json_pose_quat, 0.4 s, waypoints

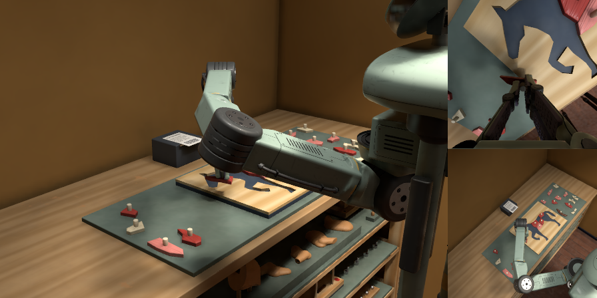R 652 18 97, -1 1 -100, -72 -70 0, 8. Base. Camera -169 979 617, 61 -72 -34, -76 -65 0
{"arm": {"position": [0.652, 0.018, 0.097], "rotation": [0.001, -0.921, 0.390, 0.007], "gripper": 0.008}, "base": [0.000, 0.000, 0.000]}

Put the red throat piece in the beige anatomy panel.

{"arm": {"position": [0.703, -0.075, 0.096], "rotation": [-0.002, -0.953, 0.303, 0.004], "gripper": 0.000}}
